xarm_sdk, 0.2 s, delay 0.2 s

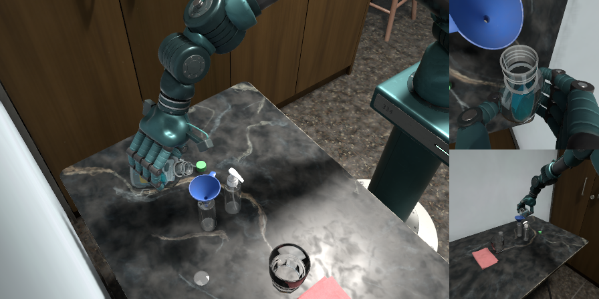R 777 -149 147, 41 12 -90, 88 21 43, 40, tips 0 -30 144, 35 27 146, 12 28 147, -12 27 146, -35 23 146. Camera 960 374 862, -35 -53 -77, -82 57 -2
arm.set_servo_cartesian([777.3, -148.9, 147.4, 154.6, -0.8, 103.8])
arm.set_gripper_position(266)
arm.move_thumb(0.0, -30.4, 143.8)
arm.move_index(34.5, 26.9, 146.2)
arm.move_middle(11.5, 28.1, 146.5)
arm.move_ring(-11.5, 26.6, 146.4)
arm.move_little(-34.5, 23.5, 145.7)

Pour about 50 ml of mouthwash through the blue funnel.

arm.set_servo_cartesian([774.0, -144.2, 156.5, 152.2, 9.8, 102.2])
arm.set_gripper_position(168)
arm.move_thumb(0.0, -13.9, 139.0)
arm.move_index(34.5, 19.4, 144.5)
arm.move_middle(11.5, 18.7, 144.5)
arm.move_ring(-11.5, 18.2, 144.4)
arm.move_little(-34.5, 19.6, 144.7)
